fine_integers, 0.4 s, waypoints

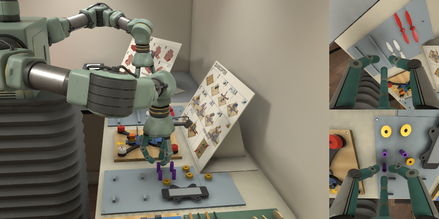R 466 -190 47, 0 0 -100, -48 -88 0, 24, tips 0 -20 147, 17 10 147, -18 10 147. L 448 304 131, 0 0 -100, 100 -5 0, 25, tips 0 21 147, 18 -10 147, -18 -10 146. Base. Camera 364 -1097 572, 12 92 -37, 99 -12 2
46564,-19031,4711,-30418,7769,9,2398,0,-1993,14694,1730,982,14656,-1755,990,14672,44796,30371,13065,22737,21669,66,2539,0,2082,14678,1784,-1038,14672,-1784,-1035,14627,0,0,0

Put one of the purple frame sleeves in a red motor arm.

46508,-18985,3449,-30416,7763,-15,2394,0,-1938,14643,1712,1051,14695,-1773,987,14669,44800,30351,13068,22741,21675,66,2564,0,2051,14658,1826,-1005,14599,-1800,-1033,14623,10,-1,-1
